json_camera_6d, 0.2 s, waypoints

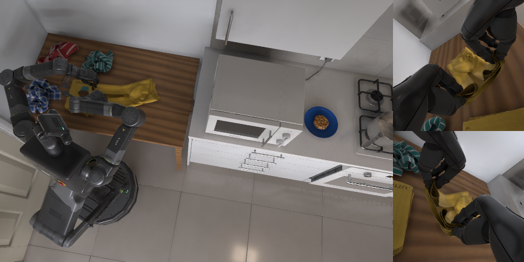R -550 -168 1618, -1 28 96, 56 -80 23, 0, tips 15 42 124, 22 54 126, 5 55 125, -13 47 122, -28 49 109. L -596 -267 1650, 2 33 94, -99 11 -1, 0, tips 16 -42 123, 22 -54 127, 5 -52 125, -12 -47 121, -27 -49 110. Base. Camera 2441, 5 -34 -94
{"right": {"position": [-0.550, -0.168, 1.618], "rotation": [-0.830, -0.538, 0.146, 0.557, -0.796, 0.234], "gripper": 0.000, "thumb": [0.015, 0.042, 0.124], "index": [0.022, 0.054, 0.126], "middle": [0.005, 0.055, 0.125], "ring": [-0.013, 0.047, 0.122], "little": [-0.028, 0.049, 0.109]}, "left": {"position": [-0.596, -0.267, 1.650], "rotation": [0.107, 0.939, -0.328, -0.994, 0.108, -0.013], "gripper": 0.000, "thumb": [0.016, -0.042, 0.123], "index": [0.022, -0.054, 0.127], "middle": [0.005, -0.052, 0.125], "ring": [-0.012, -0.047, 0.121], "little": [-0.027, -0.049, 0.110]}, "base": [0.000, 0.000, 0.000]}

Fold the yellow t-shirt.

{"right": {"position": [-0.533, -0.142, 1.589], "rotation": [-0.863, -0.488, 0.129, 0.504, -0.826, 0.253], "gripper": 0.000, "thumb": [0.020, 0.080, 0.103], "index": [0.019, 0.031, 0.115], "middle": [0.005, 0.044, 0.120], "ring": [-0.013, 0.047, 0.122], "little": [-0.028, 0.049, 0.109]}, "left": {"position": [-0.587, -0.238, 1.620], "rotation": [0.165, 0.932, -0.324, -0.986, 0.163, -0.032], "gripper": 0.000, "thumb": [0.020, -0.075, 0.105], "index": [0.019, -0.029, 0.115], "middle": [0.005, -0.041, 0.119], "ring": [-0.012, -0.047, 0.121], "little": [-0.027, -0.049, 0.110]}, "base": [0.000, 0.000, 0.000]}
